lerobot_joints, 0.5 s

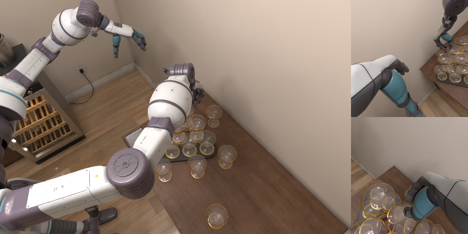R joints 114 7 -96 66 -97 69 -146, 830 153 236, -25 -14 -96, 86 42 -29, 23, tips 22 35 153, 30 79 155, 6 78 155. L joints 62 71 -13 118 69 -91 31, 620 445 405, 0 0 -100, -100 0 0, 119, tips 21 13 152, 30 -130 154, 6 -130 154. Torso joints 496. Camera 644 -530 1123, 8 58 -81, 95 -29 -11
{"right_j1.pos": 113.6, "right_j2.pos": 7.5, "right_j3.pos": -96.0, "right_j4.pos": 65.8, "right_j5.pos": -97.1, "right_j6.pos": 69.3, "right_j7.pos": -146.0, "right_grip.pos": 19, "right_thumb_x.pos": 21.7, "right_thumb_y.pos": 35.5, "right_thumb_z.pos": 153.1, "right_index_x.pos": 30.1, "right_index_y.pos": 78.6, "right_index_z.pos": 154.7, "right_middle_x.pos": 6.0, "right_middle_y.pos": 78.5, "right_middle_z.pos": 154.6, "left_j1.pos": 61.6, "left_j2.pos": 71.4, "left_j3.pos": -12.9, "left_j4.pos": 118.1, "left_j5.pos": 69.5, "left_j6.pos": -91.1, "left_j7.pos": 30.6, "left_grip.pos": 100, "left_thumb_x.pos": 21.4, "left_thumb_y.pos": 13.5, "left_thumb_z.pos": 151.9, "left_index_x.pos": 29.9, "left_index_y.pos": -129.6, "left_index_z.pos": 153.6, "left_middle_x.pos": 5.8, "left_middle_y.pos": -130.1, "left_middle_z.pos": 154.5, "t1.pos": 495.5}

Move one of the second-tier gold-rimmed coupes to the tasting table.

{"right_j1.pos": 112.9, "right_j2.pos": 7.5, "right_j3.pos": -96.3, "right_j4.pos": 65.8, "right_j5.pos": -97.6, "right_j6.pos": 68.5, "right_j7.pos": -145.8, "right_grip.pos": 5, "right_thumb_x.pos": 21.8, "right_thumb_y.pos": 42.9, "right_thumb_z.pos": 153.1, "right_index_x.pos": 30.1, "right_index_y.pos": 67.8, "right_index_z.pos": 154.9, "right_middle_x.pos": 6.0, "right_middle_y.pos": 68.6, "right_middle_z.pos": 154.6, "left_j1.pos": 61.6, "left_j2.pos": 71.4, "left_j3.pos": -12.9, "left_j4.pos": 118.1, "left_j5.pos": 69.5, "left_j6.pos": -91.1, "left_j7.pos": 30.6, "left_grip.pos": 100, "left_thumb_x.pos": 21.4, "left_thumb_y.pos": 13.5, "left_thumb_z.pos": 151.9, "left_index_x.pos": 29.9, "left_index_y.pos": -129.6, "left_index_z.pos": 153.6, "left_middle_x.pos": 5.8, "left_middle_y.pos": -130.1, "left_middle_z.pos": 154.5, "t1.pos": 495.6}
